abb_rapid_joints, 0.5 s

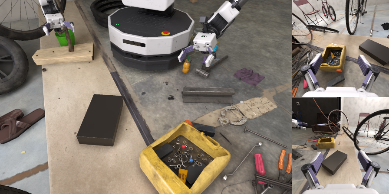R joints 121 35 118 99 -69 -9, 552 -226 354, 63 78 -7, 78 -62 7, 96. L joints 136 54 131 -34 50 128, 552 359 341, 91 -21 -36, -30 -92 -24, 96. Torso joints 28. Camera 1151 399 713, -68 -25 -69, -36 93 2
T_ROB_R: MoveAbsJ [120.8,34.8,118.2,99.4,-69.5,-9.1], vmax, fine, tool0;
T_ROB_R: g_MoveTo 96.0;
T_ROB_L: MoveAbsJ [135.8,54.0,131.5,-33.9,50.3,128.2], vmax, fine, tool0;
T_ROB_L: g_MoveTo 96.0;
Set_torso [27.7];

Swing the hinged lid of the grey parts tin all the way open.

T_ROB_R: MoveAbsJ [120.8,34.9,118.1,99.3,-69.5,-9.1], vmax, fine, tool0;
T_ROB_L: MoveAbsJ [123.3,41.4,117.2,0.9,19.6,97.9], vmax, fine, tool0;
